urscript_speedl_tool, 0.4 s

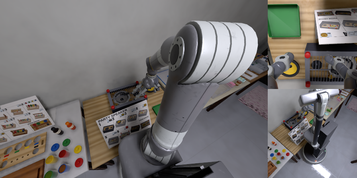R 118 612 475, 0 100 0, -94 0 -34, 76, tips 0 -58 176, 30 125 157, 0 41 178, -30 125 157. Base. Camera 940, 0 77 64, 100 0 0

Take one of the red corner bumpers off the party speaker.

speedl(in_tool([-0.031, 0.154, 0.001, 0.01, 0.00, -0.02]), a=5)
rq_move(170)
set_thumb([0.000, 0.032, 0.001])
set_index([0.000, 0.000, 0.000])
set_middle([0.000, -0.009, 0.000])
set_ring([0.000, 0.000, 0.000])
set_base([0.000, 0.000, 0.000])
